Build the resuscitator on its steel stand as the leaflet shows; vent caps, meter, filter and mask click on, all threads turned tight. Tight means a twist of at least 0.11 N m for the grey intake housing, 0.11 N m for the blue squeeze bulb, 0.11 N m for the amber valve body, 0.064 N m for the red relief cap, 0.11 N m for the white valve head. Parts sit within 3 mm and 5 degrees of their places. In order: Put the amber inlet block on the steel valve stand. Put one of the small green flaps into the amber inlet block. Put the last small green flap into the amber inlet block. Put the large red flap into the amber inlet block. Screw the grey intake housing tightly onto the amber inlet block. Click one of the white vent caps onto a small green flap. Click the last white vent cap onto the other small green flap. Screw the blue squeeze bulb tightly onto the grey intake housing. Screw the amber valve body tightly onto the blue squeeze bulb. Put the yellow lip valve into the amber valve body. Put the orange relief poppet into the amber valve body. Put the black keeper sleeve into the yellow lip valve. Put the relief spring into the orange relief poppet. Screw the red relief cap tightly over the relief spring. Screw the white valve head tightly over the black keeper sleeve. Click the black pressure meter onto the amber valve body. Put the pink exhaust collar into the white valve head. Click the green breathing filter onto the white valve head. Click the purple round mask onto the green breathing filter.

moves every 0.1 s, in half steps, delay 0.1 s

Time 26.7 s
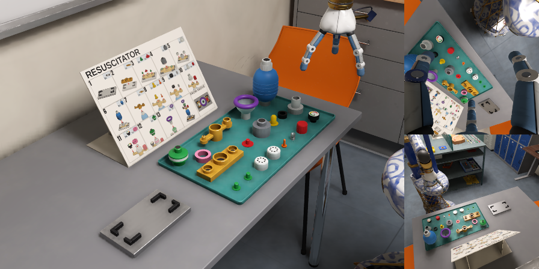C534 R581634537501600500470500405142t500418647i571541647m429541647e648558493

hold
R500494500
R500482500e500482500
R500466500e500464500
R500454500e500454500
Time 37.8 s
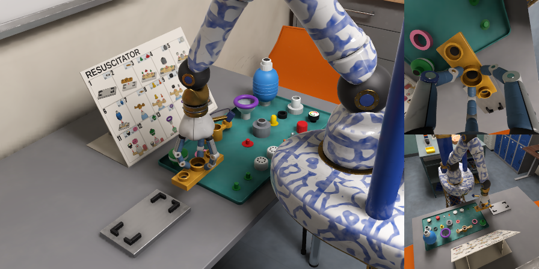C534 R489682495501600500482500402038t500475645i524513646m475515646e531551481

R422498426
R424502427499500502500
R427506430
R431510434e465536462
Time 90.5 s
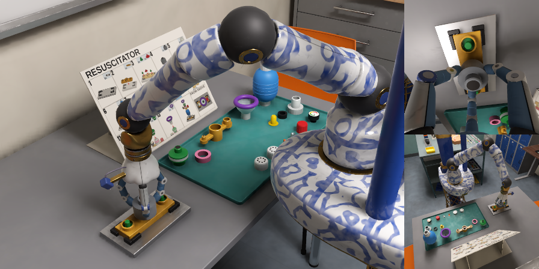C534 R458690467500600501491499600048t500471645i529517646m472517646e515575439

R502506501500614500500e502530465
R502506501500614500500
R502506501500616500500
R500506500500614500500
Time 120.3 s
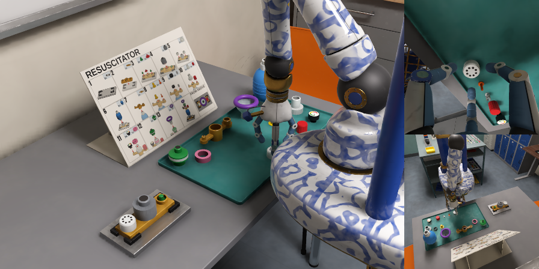C534 R545694532500600500512499599061t500461646i533519647m466519646e539554506

hold
R500506500498500499500t500504500i496498500m504498500
R500514500
R501522503t500504500i496498500m504498500
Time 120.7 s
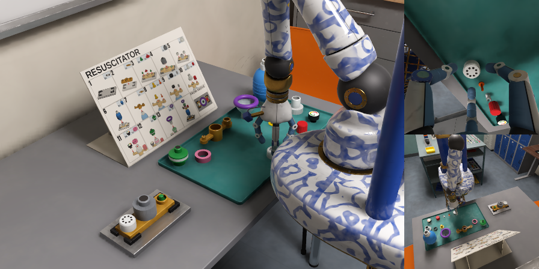C534 R545695532501600500512500599058t500463646i532518647m468519646e539554507

R502524501t500504500i496497500m504498500
R500520500t500504500i496497500m504498500
R499516497t500504500i496497500m504498500
R500508500t500504500i496498500m504498500
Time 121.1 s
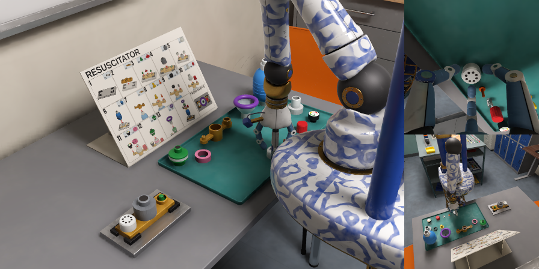C534 R545700532501600500512500599047t500468646i527515647m473516646e540557513

Rt500504500i496498500m504498500
R500500500t500504500i496498500m504497500
Rt500504500i496498500m504497500
Rt500504500i496498500m504497500
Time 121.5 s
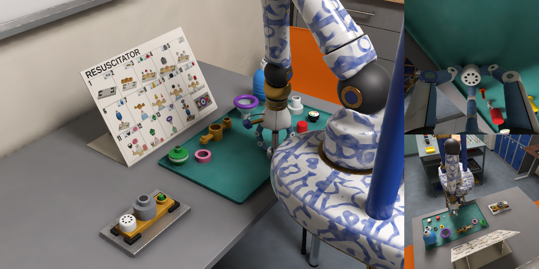C534 R545701532501600500513500599037t500473646i523513647m477514646e541558515

Rt500500501i499499500m501499500
Rt500511496i485491493m515492493
Rt500522489i472484482m528484483
R500498500t500530483i464479473m535480474
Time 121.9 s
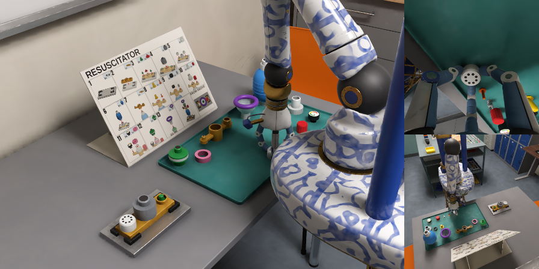C534 R545701532501600500512500599033t500474646i521512646m479512646e541558515

R500492500i466480474
R498482499t500527485i467480475
R495468497
R489456491
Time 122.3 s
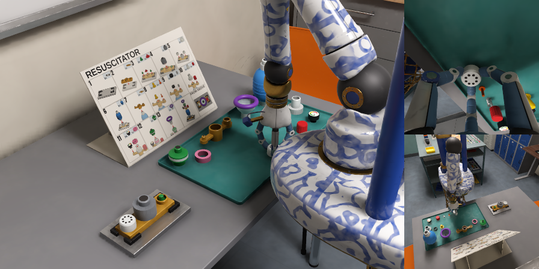C534 R545698532500600500513500599031t500476645i519512645m479512646e540557512

R471448478500498500500
R451448465498494499500
R431452452498490499500
R421460445500488500500
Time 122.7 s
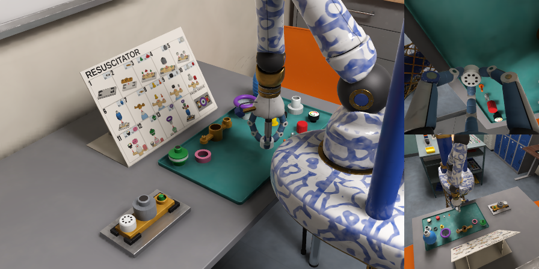C534 R537687526501600499510501600031t500476645i519512645m479512646e536551495

R416468442500484500500
R411472438499482502500i468479475m535481475
R411480438499482502500
R410482437499484502500
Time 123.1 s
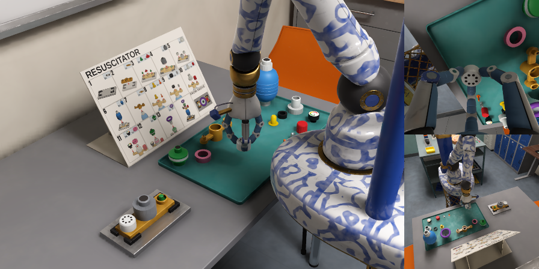C534 R519680514500600500498500600031t500476645i519512645m479512646e535548477

R412486437500484500500
R412490437500482500500
R410494437499482502500e477520451
R410498437497482501500
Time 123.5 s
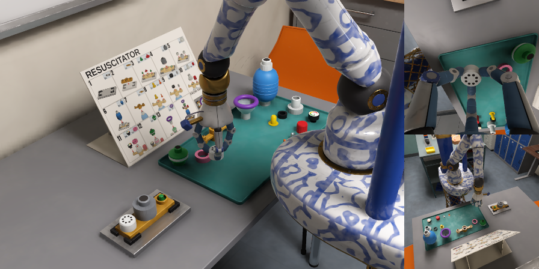C534 R500678501501600500485500599031t500476645i520512645m479512646e532549465

R411500438499482502500
R411504438499484502500
R416508442499486502500
R421514445499488502500
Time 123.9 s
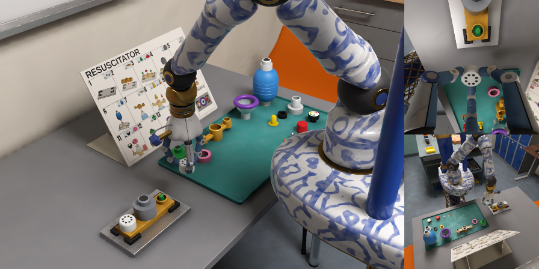C534 R481678488501600500473501596031t500476645i520512645m479512646e526555456

R436520455
R451526465499496502500
R470528480
R487526491i468478476m535482475
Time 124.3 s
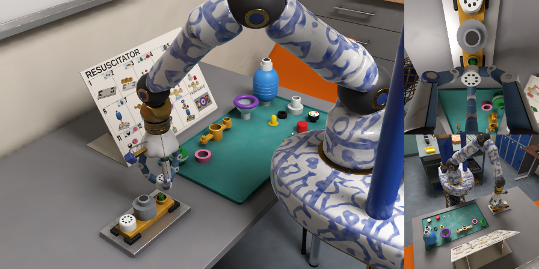C534 R468683479501600500468501595031t500476645i520512645m479512646e520563451

R497520498
R500514500
R499506502
hold
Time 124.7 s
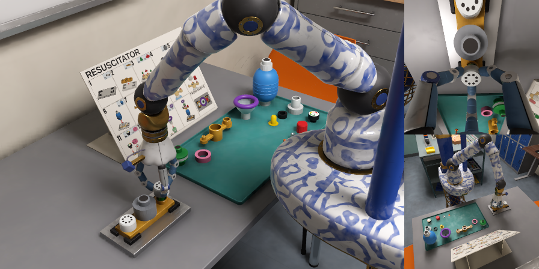C534 R467687479501600499468501595031t500476645i520511645m480512645e517566451

hold
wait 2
R502504501e497506493
R502510501
R502514501
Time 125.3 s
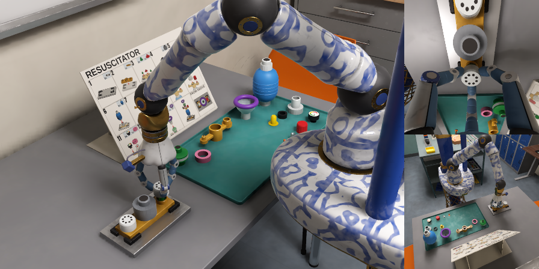C534 R467688479501600499469501595031t500476645i520511645m480512645e517567450

R501514503
R501512503
R500510500
R497506501
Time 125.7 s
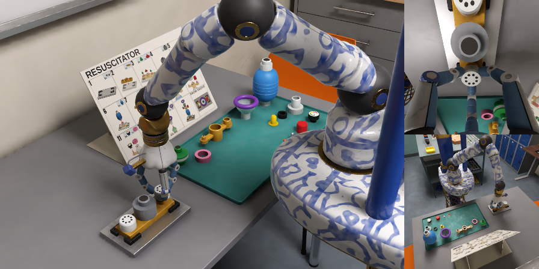C534 R467691479501600499469501595031t500476645i520511645m480512645e515568450

R494502498
R495502497
R500502493
R503502495
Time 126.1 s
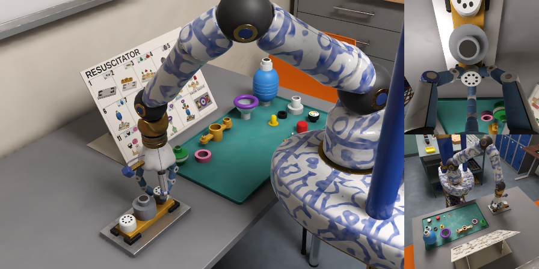C534 R467691479501600499469501595031t500476645i520511645m480512645e515569450

R506502499
R505502503i467480476m533480476
R501500506
R498500503
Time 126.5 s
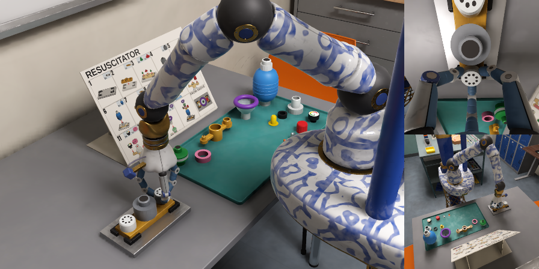C534 R467692478501600499468501595031t500476645i520511646m480512645e515569450

R496502502
R497504501
R501506498
R501506498
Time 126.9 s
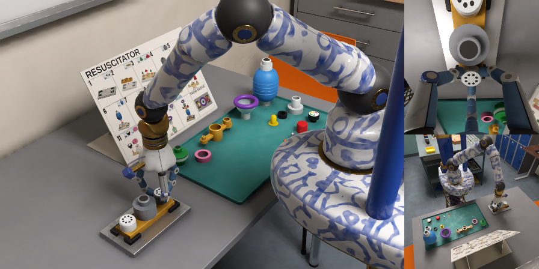C534 R467692479501600499468501595031t500476645i520512645m480512645e514570450

hold
hold
hold
R502504501
R502510501
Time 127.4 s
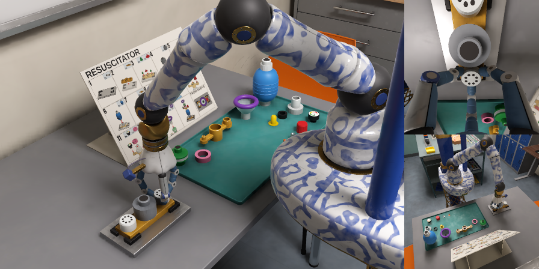C534 R467693478501600499468501595031t500476645i520512645m480512645e514570450

R500514500
R500522500
R500526500
R501528498i466481476
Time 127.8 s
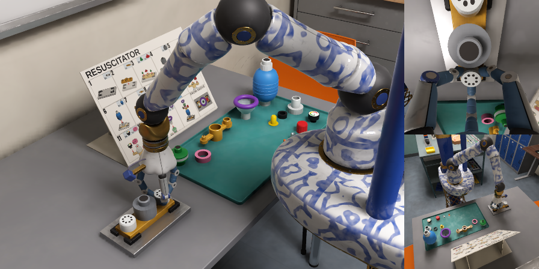C534 R467694479500600499468501595031t500476645i520511645m480511645e513571451

R501526498
hold
hold
R501516498
